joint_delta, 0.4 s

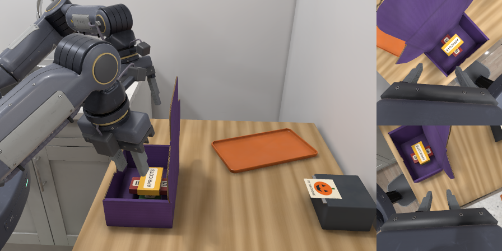R joints 53 54 104 91 114 -98 -16, 484 -239 234, 20 22 -96, 84 -54 5, 36. L joints 22 48 76 89 118 -79 -3, 512 55 210, 23 -22 -95, -86 -50 -9, 83. Torso joints 531. Base. Camera 504 -752 596, 14 86 -48, 99 -16 0

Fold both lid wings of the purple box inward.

R384475401396527472386500 L479539510332518369212494 T499 B500500500
